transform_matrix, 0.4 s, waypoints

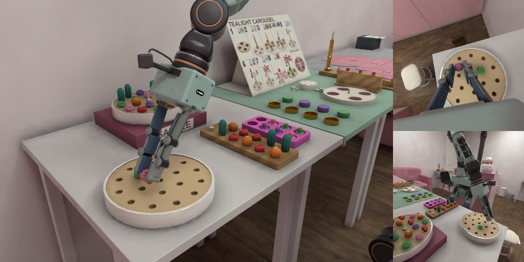R 423 495 89, -1 53 -85, 100 1 -1, 25. Camera 3 754 377, 68 -60 -41, -67 -74 -2
matrix: -0.001 1.000 -0.010 0.423 0.847 0.006 0.531 0.495 0.531 -0.007 -0.847 0.089; gripper: 0.025

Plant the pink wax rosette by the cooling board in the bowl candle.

matrix: 0.002 1.000 -0.013 0.427 0.710 0.008 0.704 0.526 0.704 -0.010 -0.710 0.079; gripper: 0.019
